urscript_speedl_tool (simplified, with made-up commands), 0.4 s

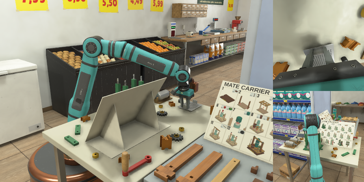R 305 554 1376, 16 97 17, -73 0 69, 31. Base. Camera 1401, 0 31 95, 100 0 0

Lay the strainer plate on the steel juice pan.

speedl(in_tool([-0.013, 0.000, -0.054, 0.00, 0.00, 0.00]), a=5)
rq_move(206)
set_base([0.000, 0.000, 0.000])
